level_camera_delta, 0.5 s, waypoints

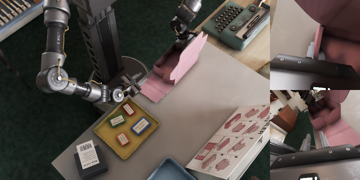R -31 1201 756, 63 35 69, 66 22 -72, 30. L 238 1249 933, 34 89 -30, -67 0 -75, 9. Camera 1270, -5 87 49, 100 6 0

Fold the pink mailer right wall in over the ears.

R500512410552547587476 L502500501492500505491
